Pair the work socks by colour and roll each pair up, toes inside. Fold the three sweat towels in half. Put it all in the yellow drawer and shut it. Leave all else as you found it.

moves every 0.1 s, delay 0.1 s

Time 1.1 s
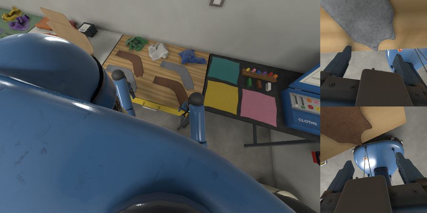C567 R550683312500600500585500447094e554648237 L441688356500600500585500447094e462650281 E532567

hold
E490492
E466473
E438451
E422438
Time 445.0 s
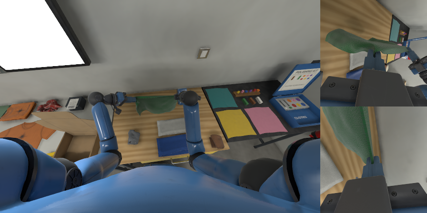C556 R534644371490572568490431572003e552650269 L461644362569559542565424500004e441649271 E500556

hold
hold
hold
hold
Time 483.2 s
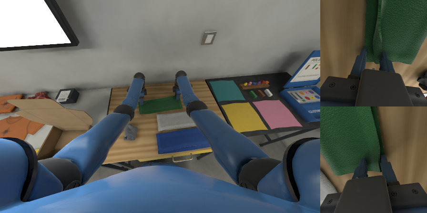C556 R540684398500600498488502599032e549612321 L464684385494598479516480403032e458616318 E500556

hold
L500500501501500500500
R500499502502500500500 L499500503503500501500
R499498504504500500500 L499499505506500501500
R499497506507500501500 L499498508509500500500
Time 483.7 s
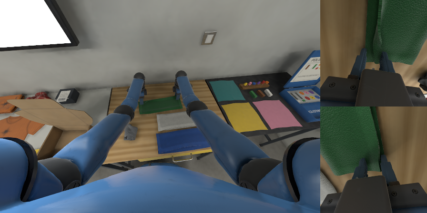C556 R540684398500600499488501599032e549613320 L464684385494598481516482403032e458617318 E500556

R499496508509500501500 L498497511511500501500
R499494509509500501500 L498496512512500501500
R499493509508500501500 L499494513513500500500
R499492509508500501500 L498493513513500500500
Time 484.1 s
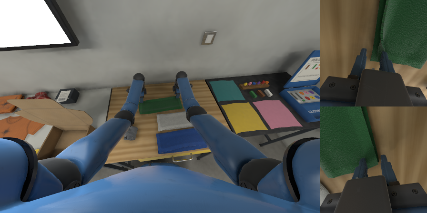C556 R540682402499599511488489599032e549618316 L463683390493600497516498401032e457623313 E500556

R499490508509500501500 L498491512512500500500
R499487504507500501500 L499488508511500500500
R499484501505500501500 L500483503509500499500
R500480498503500500500 L501478497508501499500
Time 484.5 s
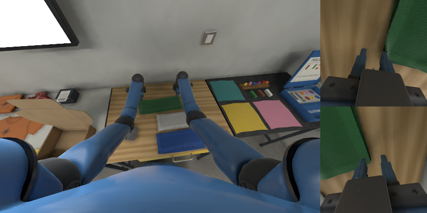C556 R540677405498597523488477597032e549623312 L463679395493599516516516403032e457629307 E500556

R501477495502500500500 L500475494507501499500
R501479494 L501478493505500499500
R501485495501500500500 L501483494503500500500
R500492498 L501491497
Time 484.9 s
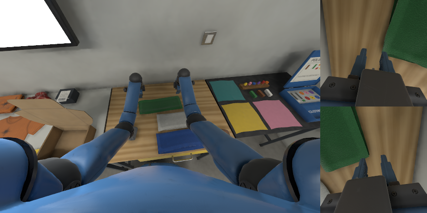C556 R540668404497596526488473596032e550626310 L463669393495596526516526405032e456634302 E500556

L500498499
hold
hold
B499499500
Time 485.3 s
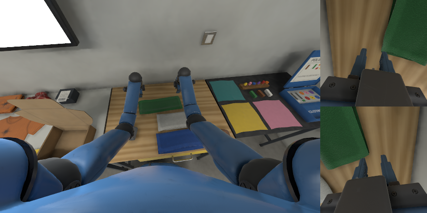C556 R540666403497596527488473596032e550626309 L463667392495596527515527405032e456634301 E500556

B492498503
B479496509
B465494515
B453492520
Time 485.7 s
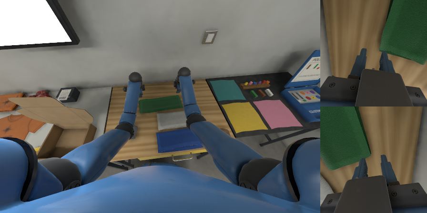C556 R540667402497596526488474596032e550626307 L463668391495596526515527405032e456634299 E500556

B445490523
B442489524
B445490523
B450491521
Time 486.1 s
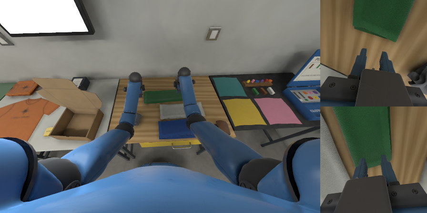C556 R540666404497596527488473595032e550626310 L463666393495596527515527405032e457634302 E500556

B459492518
B471494513
B485497507
hold
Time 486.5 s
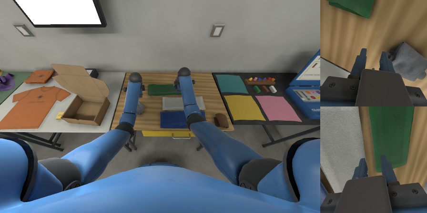C556 R540666404497596527488472595032e550626311 L463666393495596527515528405032e456634302 E500556

hold
hold
hold
hold
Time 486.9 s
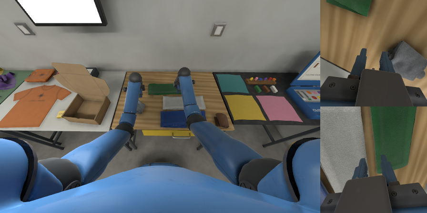C556 R540667403497596527488473596032e550626308 L463667392495596527515527405032e456634300 E500556

hold
hold
hold
hold
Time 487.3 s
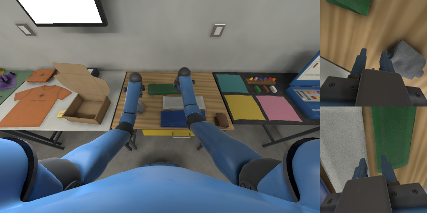C556 R540666403497596527488473595032e550626310 L463666393495596527515528405032e456634302 E500556

hold
R500499490501501500500 L504499496500497499500
R501499479502502500503 L508498491500493498504
R501501468503503500500 L513498487500488497500
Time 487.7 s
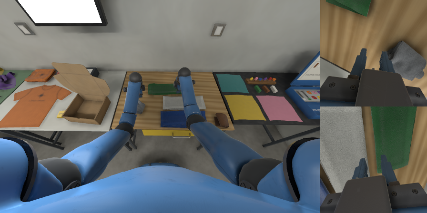C556 R540666401497596527489472595032e550628308 L464667392495596527517527405032e457634300 E500556

R501501461504504500506 L517498485500485495506
R502502458504504500500 L518499484500485495500
R502503457504504500508 L517499484500484495509
R502504457504504501500 L518499484500484495500
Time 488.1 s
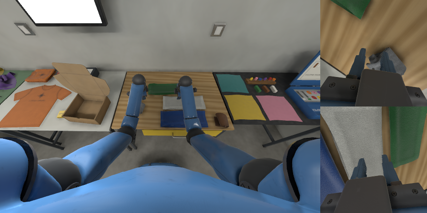C556 R540667386499594533494467594038e550640292 L470666386496597526538525411038e459637297 E500556

R503504457504504501500 L518499484500484495500
R503504457504504500500 L518498484500484495500
R503504456504503500500 L517499484500485495504
R504505454504501500500 L517499484500485495500
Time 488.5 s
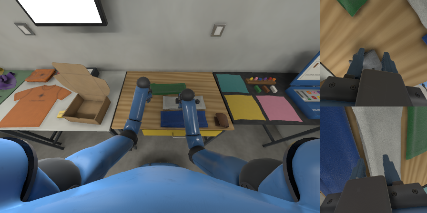C556 R541669364501592540500460592040e553651267 L479666378497597525563521426045e462640291 E500556

R504506453505500500503 L518499484499485496500
R504506453505500500500 L518499484499485496500
R505507453504500500500 L518498485500485495505
R505508455504500500500 L517498485500485495500
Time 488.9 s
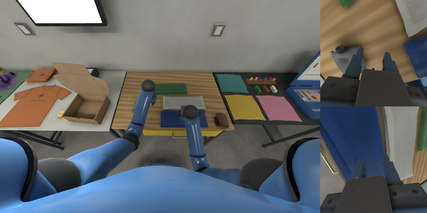C556 R543671346501589546501454589040e556653248 L486665372497597524578517440045e464641289 E500556

R504509458505500500500 L516499485500485495500
R503511462504500500500 L515499487500486496500
R503513465504500500500 L514499488500487496503
R503517468503500500500 L513499489500489496500
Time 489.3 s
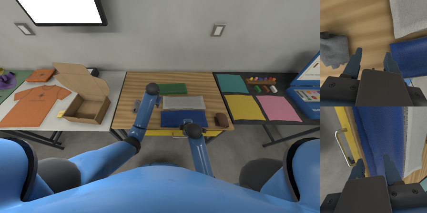C556 R545675325501585553501447585043e564649217 L494665365499597524592510462053e466643285 E500556

R502521470503500500500 L512499489500490497500
R501524473503500500500 L511499490500490497500
R502525477503500500500 L510500491499490497500
R501524483503500500500 L509500492499492497500
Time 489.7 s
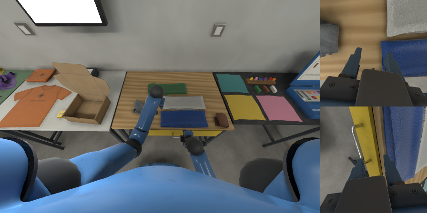C556 R546684313501582557501443582043e570643205 L499664360500597524597506476053e467644282 E500556

R500523487503500500500 L509499493500493497503
R500522490502500500500 L507499494500493498500
R500521492502500500500 L506499495500494498500
R500517496 L505500496500496499500
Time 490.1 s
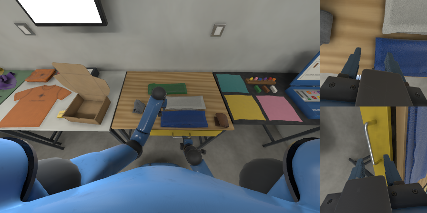C556 R546695307501580560501440580043e578638199 L503664357501597524599502489056e468644281 E500556

R500512498 L503500497500497499500
L501500499
R499501500
hold
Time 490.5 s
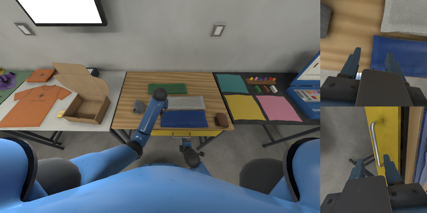C556 R546700306501579561501439579043e578638199 L504664356501597524600501492056e468644280 E500556

hold
R501504503
R501508508499500500497
R500512512498500500500
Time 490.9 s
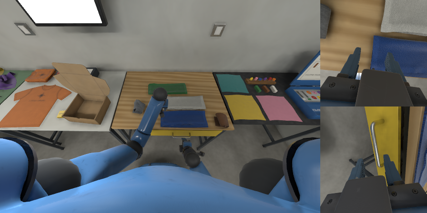C556 R546701306501579561501439579043e577638199 L504664356501597524600501492056e468644280 E500556

R500516515497500500500
R501518516497500500500
R501518516497500500500
R500518516497500500500
